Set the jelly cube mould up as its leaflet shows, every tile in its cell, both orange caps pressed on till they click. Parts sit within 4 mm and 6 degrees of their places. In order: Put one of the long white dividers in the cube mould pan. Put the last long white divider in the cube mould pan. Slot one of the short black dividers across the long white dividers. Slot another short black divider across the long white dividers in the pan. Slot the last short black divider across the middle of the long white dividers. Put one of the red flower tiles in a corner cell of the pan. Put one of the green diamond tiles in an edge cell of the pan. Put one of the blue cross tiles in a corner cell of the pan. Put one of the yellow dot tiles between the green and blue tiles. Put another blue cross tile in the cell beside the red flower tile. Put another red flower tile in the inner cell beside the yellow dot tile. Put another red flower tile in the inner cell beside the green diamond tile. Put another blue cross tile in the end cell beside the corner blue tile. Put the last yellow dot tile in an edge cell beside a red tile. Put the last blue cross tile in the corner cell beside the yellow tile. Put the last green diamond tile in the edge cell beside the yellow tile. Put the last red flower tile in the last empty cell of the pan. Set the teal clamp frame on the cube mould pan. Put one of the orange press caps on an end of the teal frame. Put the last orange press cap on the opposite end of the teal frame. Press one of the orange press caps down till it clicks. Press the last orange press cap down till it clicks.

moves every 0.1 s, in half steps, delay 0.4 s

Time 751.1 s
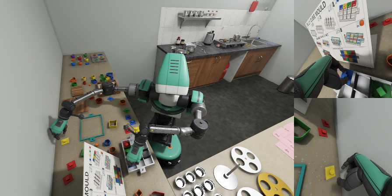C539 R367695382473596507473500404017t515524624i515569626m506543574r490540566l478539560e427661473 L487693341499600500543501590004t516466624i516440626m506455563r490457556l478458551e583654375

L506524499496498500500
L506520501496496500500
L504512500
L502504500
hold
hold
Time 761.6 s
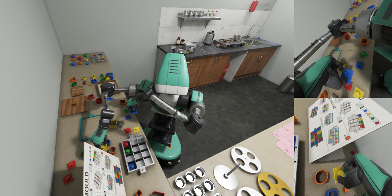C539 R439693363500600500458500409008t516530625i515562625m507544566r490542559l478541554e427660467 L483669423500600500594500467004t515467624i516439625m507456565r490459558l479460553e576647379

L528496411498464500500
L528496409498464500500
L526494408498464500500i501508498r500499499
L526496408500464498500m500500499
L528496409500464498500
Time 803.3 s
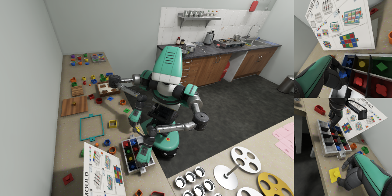C539 R489700412500600500454500411017t515524624i515570625m506543574r490540566l479539560e437656492 L500705345503600495542503591005t516467624i515439625m506456567r490459559l479459554e592658393

R500518502
hold
hold
Rt500503500i500498500 Lt500497499i501504499
Rt500505500i500496500 Lt500499500i500501500
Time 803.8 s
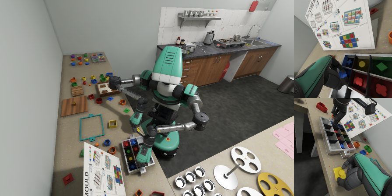C539 R491707412500600500454500411017t515524624i515570625m506543574r490540566l479539560e437658491 L500705345503600495542503591005t516467624i515439625m506456567r490459559l479459554e592658393

Rt500505500i500496500 Lt500501500i500499500
Rt500505500i500496500 Lt500501500
Rt500504500i500496500 Lt500502500i499498500
Rt500504500i500496500 Lt500503500i499497500
Rt500504500i501495500 Lt500503500
Rt500502499i500497499 Li500498500m500500502r500500502l500501501
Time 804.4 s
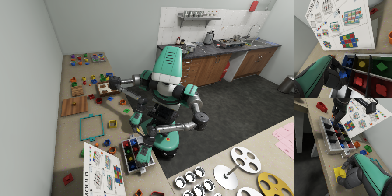C539 R491707412500600500454500411012t515528624i515567625m506543574r490540566l479539560e437659491 L500705345503600495542503590006t516468624i516439626m506456567r490459559l479459554e592658393

Rt500506498i501493498m500500498r500500498l500500498 Lm500501503
Rt501511496i502490496m500500497r500500497l501500497 Li500499500m500501505l500500502
R502496500m500500497 Lt500502500i500498500m500500505r500500502l500500502
R502482500t501511497i501490497m500500497r500500497l501501497 L500494500t500503500i500497500m500500502
R500466498m500500497r500500497 L500486500m500500502r500500502l500500502
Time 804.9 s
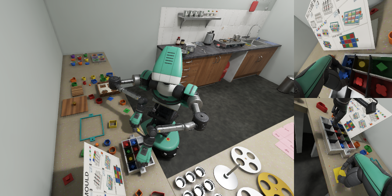C539 R491707412500600500454500411007t515532625i515564626m506543574r490540566l479539560e437659491 L500705345503600495542503591011t516472624i515435625m506456567r490459560l479459554e592658393

R504448484m500500497l500500498e509472489 L500472502m500500502r499500502
R512436467500498500500m500500497r500500497l500500498e519464474 L502458500l500500502
R523450440 L507442495500502500500r500500502
R529478417500498500500m500500497r500501497l500501498 L509432491502504500500
R533492403 L514416479504506500500e503466506
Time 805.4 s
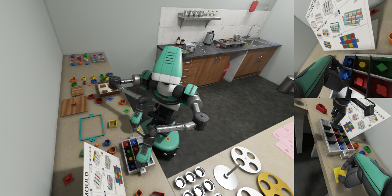C539 R491703412500600500454500411006t515533624i515563625m506544570r490540562l479540556e438657491 L500703345503600495542503591015t515474624i515432626m506457573r490459563l478460557e592658393

R533500401498496500500m500500497r500501498l500501498 L519404474504506502500r500501501l501501501e499464506
R533508405 L523398472504508502500e497464508
R530514413498498498500 L523404474506508503500e493468509
R521516434m500501498r499501499l500501499 L518424480504506502500e493472509
R515516459496498500500 L509454487502504502500
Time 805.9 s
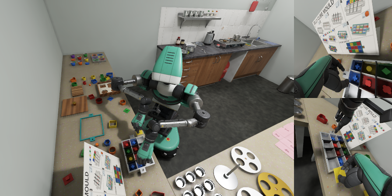C539 R497693394500600501455501411006t515533624i515563625m506544566r490541558l478541553e447652477 L502687342502600497545502589016t515475624i515432626m506457574r490459565l478460558e592651394

R506508481 L503478494
Rr500502499 L502492500
hold
hold
L500500500
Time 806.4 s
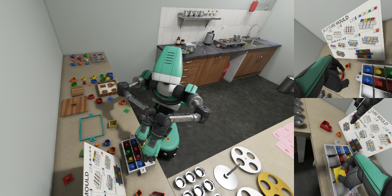C539 R504696374501600500457501410006t515533624i515563625m507545563r490542556l478542551e460654464 L507665336500600500550500587016t515475624i515432626m506457574r490460566l479461559e591643396

R502504500500498504500
R502508500501494506500
R502510500
R502510500
R502510500
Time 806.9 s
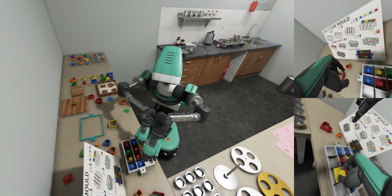C539 R504696373501600499458500409006t515533624i515563625m507545563r490543556l478542551e460654463 L507665336500600500550500587016t515475624i515432626m506457574r490460566l479461559e591643396

R500510500
R500510500
R500510502
R500510502
R500510500
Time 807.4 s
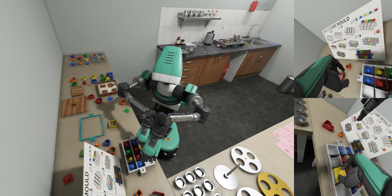C539 R504699373498600500460499408006t515533624i515563625m507545563r490543556l478542551e461655463 L507665336500600500550500587016t515475624i515432626m506457574r490460566l479461559e591643396

R500510500
hold
R500502502
hold
hold
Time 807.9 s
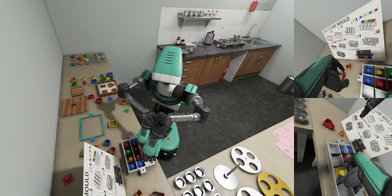C539 R504703373498600500460499408006t515533624i515563625m507545563r490543556l478542551e461657463 L507665336500600500550500587016t515475624i515432626m506457574r490460566l479461559e591643396

Rt500508498i501492498
Rt500503499i500497499
Rt500499500i500501500
Rt500499500i500501500
Rt500498500i500502500
Rt500498500i500502500
Rt500498500i500502500
Rt500496500m500499503r500498502l500499502
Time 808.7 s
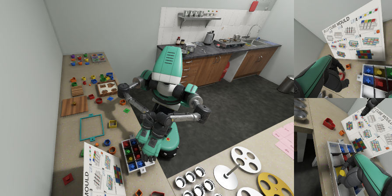C539 R504703373498600500460499408008t515532624i515565625m507545563r490543556l478542551e460657463 L507665336500600500550500587016t515475624i515432626m506457574r490460566l479461559e591643396

R500498500t500496500i500501500m500499505r500498504l501498503
R500492500t500493500i500503500m500500506r500499503l500499502
R502486500t500493500m500500503r500499506l501498503
R502474500t501493500i500503500m500500506r500499505l501498503e502480502
R500464504t501499500i500498500m500500506r500499506l501499506e500478504 L500500502
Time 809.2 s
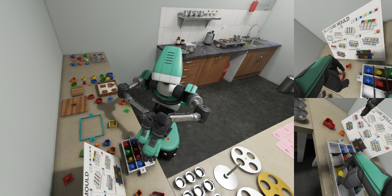C539 R504703373498600500460499408012t515529624i515567625m507544564r490542557l478541552e460657463 L507665336500600500550500587016t515475624i515432626m506457574r490460566l479461559e591643396

R490464515500498500500t501504500l500500504 L496502516500502500500
R479474530500494500500t501511499i501492499m499500500r500501500l500501501 L490506533500506500500
R464486556500490500500t500501500i500499500m500500501r500500501l500500501 L480512558500510500500
R449494579500488500500t499500500i500499500 L471518581500514500500
R442498590500486498500t499497501i499502501e426504584 L467522597500518498500
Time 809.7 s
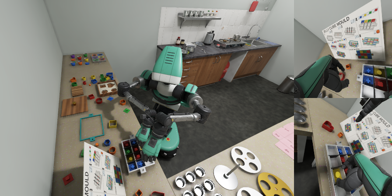C539 R504697373498600500460499408019t515522624i515570625m507544573r490540565l479539558e461654463 L507665337500600500550500586016t515475624i515432626m506457574r490460566l479461559e591643396

R439500594502484498500e429506597 L467524601500518498500
R439500594502484500500e439508602 L467524601502518500500
R437500594502484500500e448510609 L467524601502518500500
R437498594502484498500e457512616 L467522601502518500500
R439500596502484498500e466516623 L467522601500518500500
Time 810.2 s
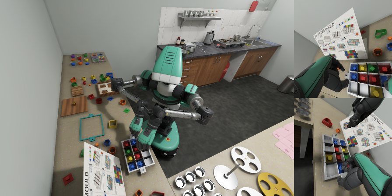C539 R492694392499600499470499405014t515526624i515567625m507544574r490540566l478539560e445654478 L500669356500600499561500580016t515475624i515432626m506457574r490460566l479461559e595645395

R439500596502484498500e478516628 L465524601500518500500
R439500594502484500500 L467524601502518500500
R439500594502484500500 L467524601502518500500e471496505
R439500594502484498500 L467522599500518500500
R437498594502484498500 L467522599500518498500
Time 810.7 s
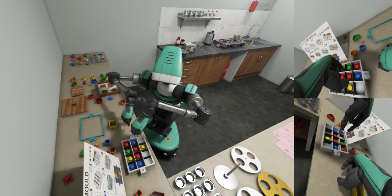C539 R475695417499600499485499401015t515526624i515568626m507544574r490540566l478539560e432657509 L491676384500600499573501568016t515475624i515432626m506457574r490460566l479461559e593646395

R437500594502484498500 L467524601502518500500
R440498592502484498500 L465524601502518500500
R440498592502484500500 L465524599500518500500e446498518
R438500592500484500500 L467524599500518500500e445494522
R437500594500484498500 L467524601500518500500
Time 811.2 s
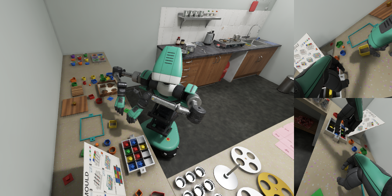C539 R458695443499600499499499400015t515526624i515568626m507544574r490540566l478539560e434662544 L481682412500600500584500555016t515475624i515432626m506457574r490460566l479461559e584646397

R439498594502484498500e552520558 L467524601500518500500
R440498592502482500500e547520547 L467524599500518500500
R440498592502482500500e540516537 L468530593500518502500
R440500592502484498500e533514526 L471538585502516500500
R440506586502484498500e524512519 L479536562502512500500
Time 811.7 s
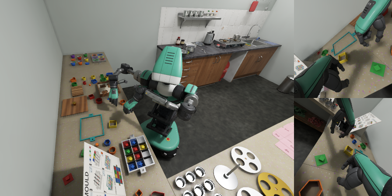C539 R441695468500600499514499401015t515526624i515568626m507544574r490540566l478539560e449666571 L472689439500600500592500540016t515475624i515432626m506457574r490460566l479461559e568646402

R445516580502486500500 L488534537
R461520558502490500500 L496516518500502502500
R478526536502494500500
R488516515 L500500498
hold
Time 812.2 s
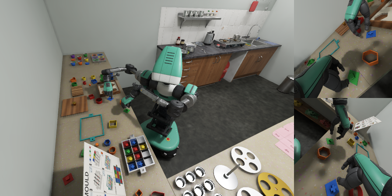C539 R424696493500600499529499404015t515526624i515568626m507544574r490540566l478539560e460671580 L464698461501600500596499527016t515475624i515432626m506457574r490460566l479461559e553649411

hold
hold
R502514498 L506512503
R504530498 L508526505500502500500
R502536500 L506534503
R502532500 L502530500
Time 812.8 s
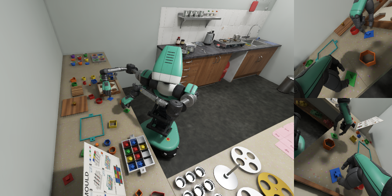C539 R420700500500600500532500405015t515526624i515568626m507544574r490540566l478539560e463671582 L464700462500600500597500526016t515475624i515432626m506457574r490460566l479461559e552649412

R502520500 L500518500
hold
Ri500501500
Rt500504500i500497500 Lt500497500i500503500
Rt500506500i501495500 Lt500495500i500505500
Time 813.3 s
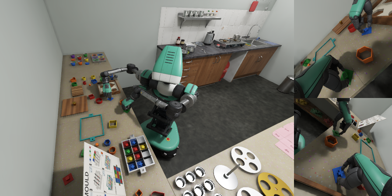C539 R420707500500600500532500405015t515526624i515568626m507544574r490540566l478539560e464671583 L465706463500600500597500525016t515475624i515432626m506457574r490460566l479461559e552652411

Li500506500
Rt500505500i501494500 L500500500t499496500i500506500
Rt500500499i501494500 Lt499496500i500506500
Rt500499500i500494500 Lt500496500i501506500
Ri501493500 Lt500499499i500503499
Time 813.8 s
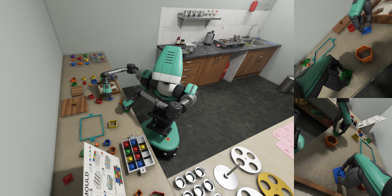C539 R420707500500600499532499405010t515530625i515566626m507544574r490540566l478539560e464671583 L465707463500600500597500525011t516472624i515434626m506457574r490460566l479461559e552653411

Rt500505499i500496498 Lt501495498i501506498m500500499r500500499l500500499
Rt501510498i501492497m500500498r500500498l500501498 Lt501490497i502510496m500500497r500500497l500500497
Rt501514496i502489495m500500497r500500497l501500497 Lt501488496i502511496l501500497
R500502502l501501497 L500496500t501488497m500500497r500500497
R500490502m500500497r500500497l501501497 L500484500m500500497r500500497l501499498
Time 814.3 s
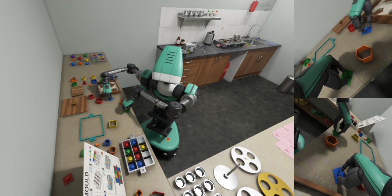C539 R420707499500600499532499405008t515529625i515560627m507544574r490540566l478539560e464671583 L465707463500600500597500525007t515470625i515439626m506457574r490460566l479461559e552652411

R500470498m500500497r500500497e496504498 L500466498m500500497l500500498
R509444487500504500500t501511497m500500497l500500498e491504493 L506446487500496500500m500500497r500500497l500500498
R521430472500508500500m500500497r500500497l500500498 L514434467500492500500m500500497r500500497l500500498e526470487
R538444450502514500500 L526446443500486500500e543470477
R552468433502520500500m500500497r500501497l500501498 L535470421500480500500m500500497r500499497l500499498e554482468
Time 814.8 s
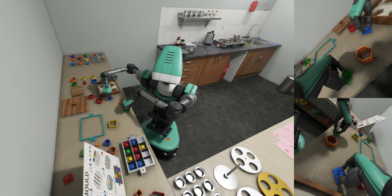C539 R420706500500600500532500405004t515532624i516559625m507544571r490540562l479540556e464671583 L465705463500600500597500525005t515468624i516440625m507456570r490460562l479460556e552652411

R561488422500522500500 L538490408500476500500
R562498416500522500500m500500497r500501498l500501498 L539498402500476500500m500500497l500499498
R562500416500524500500 L541500404500476500500
R564500416498524500500m500501497r500501498e460490465 L541500404500476500500t502489497m500499498r499499499l500499499
R563500418498524502500e453490455 L541500404500476500500
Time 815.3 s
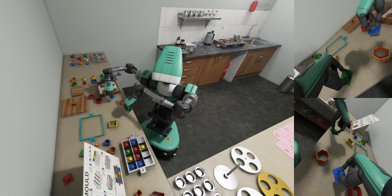C539 R430693488500600501520501402005t515532624i516559625m507544566r490541558l479541553e460669580 L471693448500600500593500537005t515468624i516440625m507456566r490459558l479460553e561646406

R563500418498524502500e446486440 L541500404500476500500
R564500416498524500500 L541500404500476500500r500498499
R562500416500524500500 L541500404500476500500
R561500418500526500500 L541500404500476500500e549502491
R562498416498526500500 L539498404500476500500e545498495
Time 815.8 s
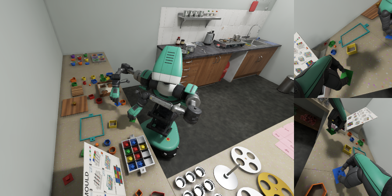C539 R447693465499600501499501400005t515532624i516559625m507545563r490542556l478541551e450666571 L482693422499600500582501558006t515468624i516440625m507455563r490458556l478459551e578648398

R564500416498524500500 L539496404500476500500
R563500418498524502500 L541498404498476500500
R561500422498524502500 L541502404498476500500
R554498427500522500500e502482375 L541500404500476500500
R540500446500516500500 L538506408500476500500
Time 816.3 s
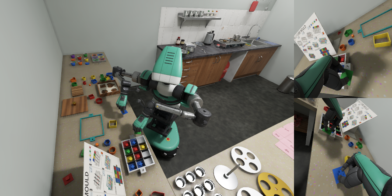C539 R464693441500600501476501403005t515532624i516559625m507545563r490542556l478541551e434662544 L493693395499600501566500575006t516468624i516440625m507455563r490457555l478458551e593650394

R526500467498508500500 L535512417500478500500
R514500485498504500500 L527518439498484500500e512506499
L516518462498490500500e508500501
L508512483e504500500
Le500500500
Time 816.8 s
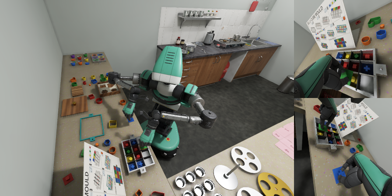C539 R478693423500600501459500409005t515532624i516559625m507545563r490542556l478541551e432658511 L504694369499600501548500588006t516468624i516440625m507455563r490457555l478458551e602652394

hold
hold
hold
L500502500
L498508498498500498500
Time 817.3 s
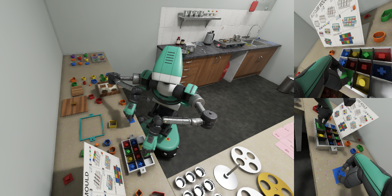C539 R479693422500600500458500409005t515532624i516559625m507545563r490542556l478541551e432658507 L508698361499600500542500591006t516468624i516440625m507455563r490457555l478458551e604653394

L498510498
L500508500500500498500
Rt502512497i501490497r499501500 L500506500
L500508500
L500510500
L502510500
L502510500
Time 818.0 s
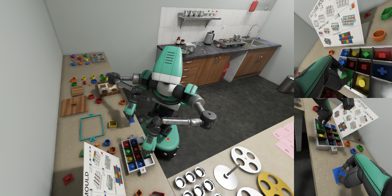C539 R479693422500600500458500409005t515532624i516559625m507545563r490542556l478541551e432658507 L507699361500600499542500591006t516468624i516440625m507455563r490457555l478458551e603654393

L500510500
L500512502
L500512502
hold
hold
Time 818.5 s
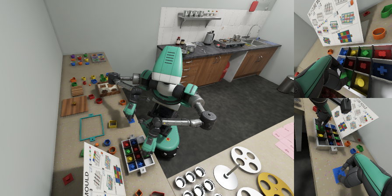C539 R479693422500600500458500409005t515533624i516560625m507545563r490543556l478541551e432658507 L507702361500600499542500591006t516468624i516440625m507455563r490457555l478458551e603655393

hold
Lt501493498i501506498
Lt500499500i500501500
Lt500501500i500499500
Lt500502500i500499500
Lt500502500i500498500
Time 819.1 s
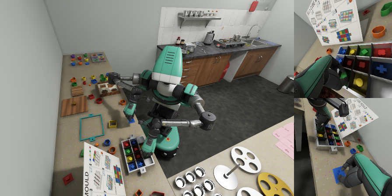C539 R479693422500600500458500409005t515533624i516560625m507545563r490543556l478541551e432658507 L507705361500600500542500591006t516468624i516440625m507455563r490457555l478458551e603656393

L500500500t500503500i500498500
Li499497500
Lt500501500i499497500m500500502r500501502l500501501
hold
Li500497500
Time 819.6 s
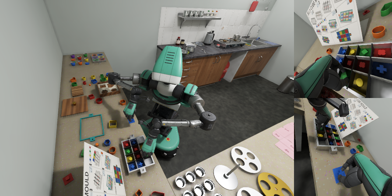C539 R479693422500600500458500409005t515533624i516560625m507545563r490543556l478541551e432658507 L507704361500600500542500591009t515471624i516438625m507455563r490457555l478458551e603656393

L500498500t500503500i500493500m500500502r500501502l500500502
L500492500i500492500r500503503l501501503
L500482500i500491500m500502505r500502506
L500470500m500501504l501501505
L504460500i500495500m499500506r500500504
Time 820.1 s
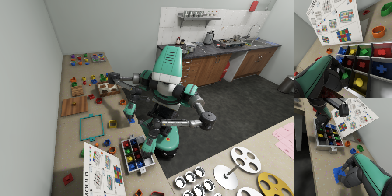C539 R479693422500600500458500409005t515533624i516560625m507545563r490543556l478541551e432658507 L507705361500600500542500591012t515472624i515436625m507455565r490458557l478459552e603656393

L518454504i500501500m499500505r500499503l500500504
R502498496 L542454507500502500500i500503500r500500502
R510498483 L569458510m500500502
R522498462 L591464512502504500500i500503500r500500501e587492518
R537500436 L601464513502504500500e596492527
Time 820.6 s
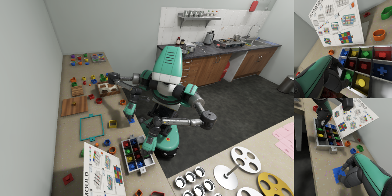C539 R479693422500600500458500409005t515533624i516560625m507545563r490543556l478541551e432658507 L508699361500600500542500591019t515475624i515427625m507457570r490460564l479461557e604654393

R547500417 L603464513502504500500
R552498409498500500500 L603460513502506500500
R552504407e548494413 L605462514
R552508409496500498500e553494419 L603462513500504498500
R545512418e550500433 L601464513500506498500
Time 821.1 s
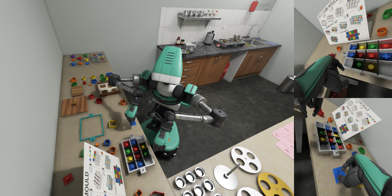C539 R484693414500600500458500409005t515533624i516560625m507545563r490543556l478541551e435657497 L527688364500600499544501590017t515475624i516430625m506457574r490460566l478461559e623652397

R532516443 L599464515
R520514468 L587468514502504500500
R507506487 L561476509
L536486506
L514494502
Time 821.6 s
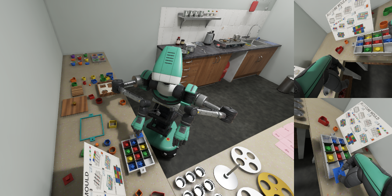C539 R497695389501600500458500409005t515533624i516560625m507545563r490543556l478541551e448656474 L555678367500600499548501588017t515475624i516431625m506457574r490460566l478461559e646655410

hold
L500498500
hold
R500500500
R498504500500502500500
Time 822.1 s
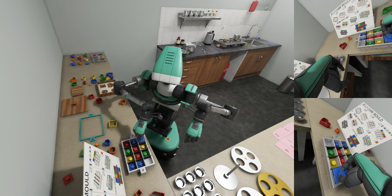C539 R500697385501600499458499409005t515533624i516560626m507545563r490543556l478541551e451657471 L570672369500600500550501587017t515475624i516431625m506457574r490460566l478461559e655659419

R498508500
R498510500
R500510500
R500510502
R500510502
R500510500
